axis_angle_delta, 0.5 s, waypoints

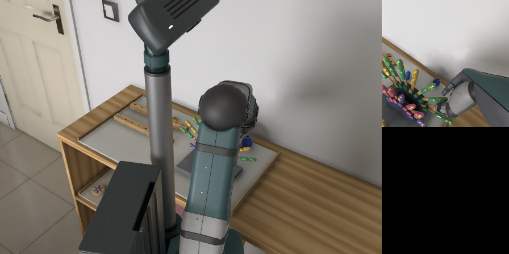R 93 573 177, -22 8 -97, 39 92 -1, 11, tips 15 28 124, 15 65 126, 6 44 74. Base. Camera 140 -529 1075, -15 77 -62, 98 19 0

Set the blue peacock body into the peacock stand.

position: 0.8 -0.3 1.7; rotation: -0.04 -0.12 -0.99 0.8; gripper: 1.1; thumb: 0.0 0.0 0.0; index: 0.0 0.1 0.0; middle: 0.0 0.0 0.0
base: 0.0 0.0 0.0
